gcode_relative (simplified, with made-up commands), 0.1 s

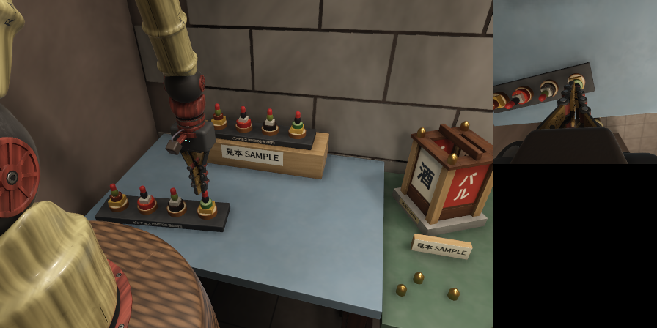R 540 112 115, 1 0 -100, 1 -100 1, 0. Base. Camera -76 -282 685, 75 32 -58, 36 -93 -5

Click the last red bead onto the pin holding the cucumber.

G91 G1 X1.8 Y0.3 Z5.9 A0.0 B0.0 C-0.1 S33.0
